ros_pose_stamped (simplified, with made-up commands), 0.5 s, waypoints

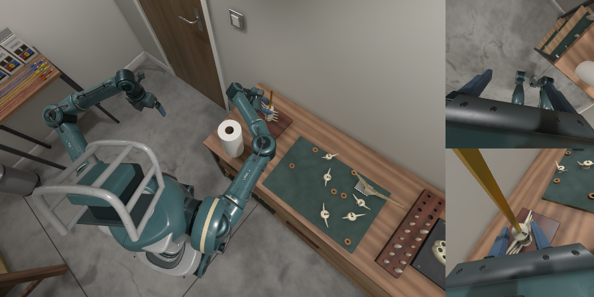R 625 -276 125, 19 -73 -66, -97 -24 -2, 45. L 418 214 252, 0 0 -100, 0 -100 0, 110. Base. Camera 63 -352 1032, 31 24 -92, 30 -94 -14
right_pose: {position: {x: 0.6252, y: -0.2759, z: 0.1254}, orientation: {x: 0.715, y: -0.566, z: 0.328, w: 0.248}}
right_gripper: {position: 0.0450}
left_pose: {position: {x: 0.4183, y: 0.2141, z: 0.2522}, orientation: {x: 1.000, y: 0.000, z: 0.000, w: 0.000}}
left_gripper: {position: 0.1100}
base: {forward: 0.0000, left: 0.0000, turn_left: 0.000}

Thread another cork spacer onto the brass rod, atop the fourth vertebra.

right_pose: {position: {x: 0.6253, y: -0.2723, z: 0.1375}, orientation: {x: 0.715, y: -0.566, z: 0.327, w: 0.248}}
right_gripper: {position: 0.0483}
left_pose: {position: {x: 0.4183, y: 0.2140, z: 0.2523}, orientation: {x: 1.000, y: 0.000, z: 0.000, w: 0.000}}
